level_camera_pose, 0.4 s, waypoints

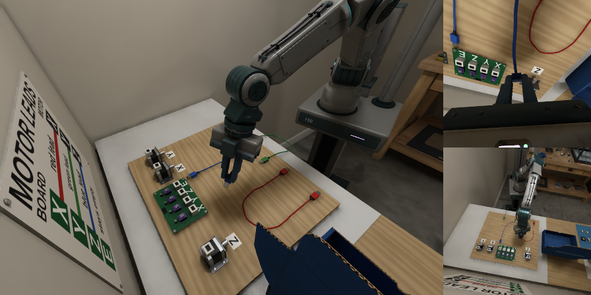R -1 392 333, -19 96 -22, 86 6 -50, 16. Base. Camera 1397, -3 67 75, 100 5 0
R500598333481596478586506450016 B500500500

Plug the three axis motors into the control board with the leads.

R499597329479595478595525519000
